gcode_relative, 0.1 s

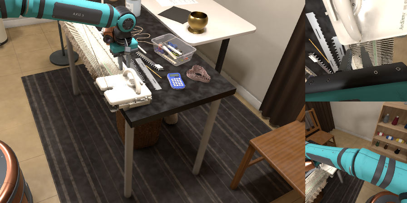R 599 578 822, 2 3 -100, -71 -70 -4, 24. Camera 974 -408 1537, -17 74 -65, 95 29 7

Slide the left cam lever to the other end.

G91 G1 X-0.5 Y-0.3 Z-5.8
